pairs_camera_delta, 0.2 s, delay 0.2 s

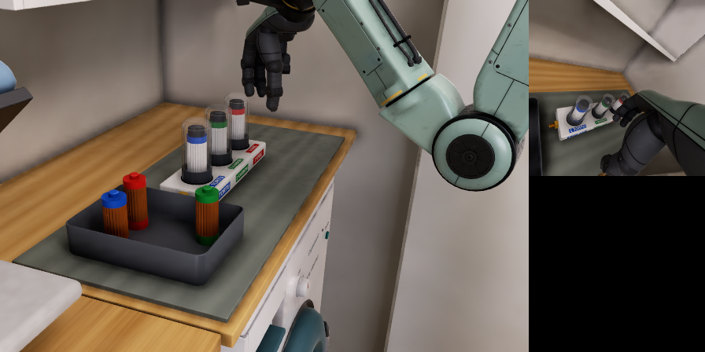R -1 -143 917, -5 91 41, -32 -40 86, 68, tips 19 12 148, 31 100 150, 8 100 150, -14 48 80. Camera 474, 4 -91 -41

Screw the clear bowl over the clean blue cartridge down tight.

done
